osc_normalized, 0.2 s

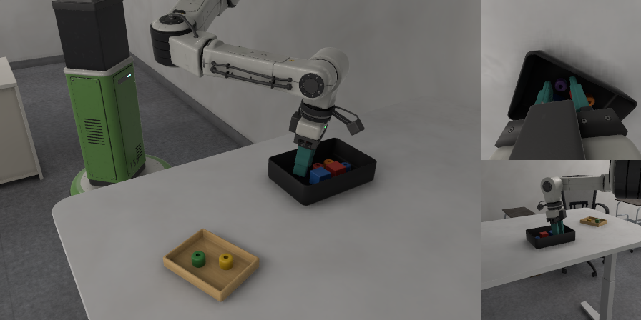R 635 -401 32, -14 2 -99, 15 99 0, 36. Camera 704 -1230 516, -22 84 -50, 97 25 0

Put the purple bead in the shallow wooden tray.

[-0.009, 0.005, -0.034, 0.000, 0.000, 0.000, 0.23]
